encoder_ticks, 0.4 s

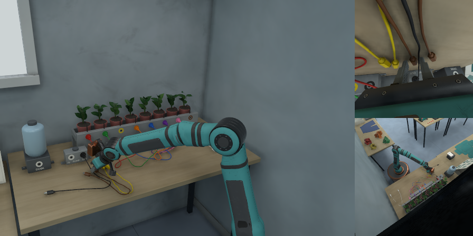R joints -25 12 104 -19 26 27, 822 320 20, 63 14 -77, -21 98 0, 29. Camera -440 917 910, 68 -61 -40, -65 -76 5
1764,2186,3227,1836,2345,2351,29

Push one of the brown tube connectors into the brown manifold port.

1763,2185,3227,1835,2346,2351,0
